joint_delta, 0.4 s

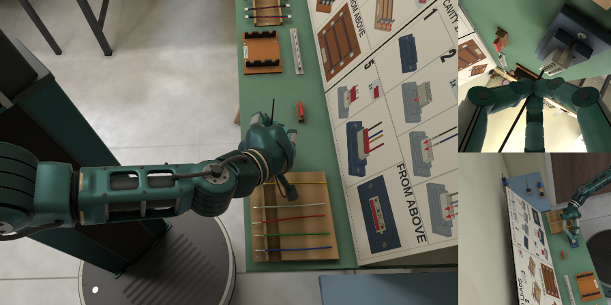R joints -55 -11 82 -102 25 -25, 145 371 838, -48 68 -56, -78 -62 -9, 0, tips 0 -10 153, 7 4 152, -6 3 152. Torso joints 787. Base. Camera 362 77 1409, -36 30 -88, 71 70 -5

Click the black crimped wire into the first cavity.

R500506477534497463509t500518490i481490487m521487485 B500500500
